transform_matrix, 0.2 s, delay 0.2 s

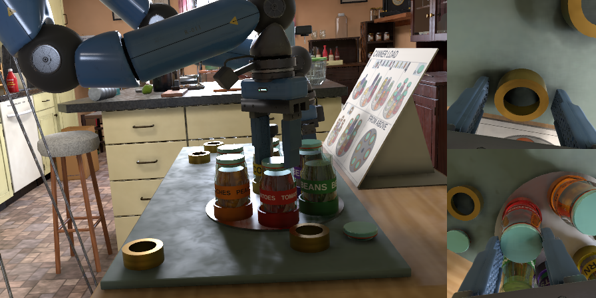R 556 -157 120, 0 0 -100, -73 68 0, 47. L 658 236 28, 12 1 -99, -4 100 0, 75. Base. Camera 511 -881 290, -5 98 -20, 100 4 -7
right matrix: -0.681 -0.732 0.003 0.556 -0.732 0.681 0.000 -0.157 -0.002 -0.002 -1.000 0.120; gripper: 0.047
left matrix: -0.993 -0.036 0.116 0.658 -0.036 0.999 0.006 0.236 -0.117 0.001 -0.993 0.028; gripper: 0.075
base: 0.000 0.000 0.000

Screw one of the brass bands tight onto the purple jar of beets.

right matrix: -0.681 -0.732 0.001 0.555 -0.732 0.681 0.000 -0.157 0.000 -0.001 -1.000 0.119; gripper: 0.064
left matrix: -0.993 -0.036 0.116 0.658 -0.036 0.999 0.006 0.236 -0.116 0.001 -0.993 0.029; gripper: 0.042
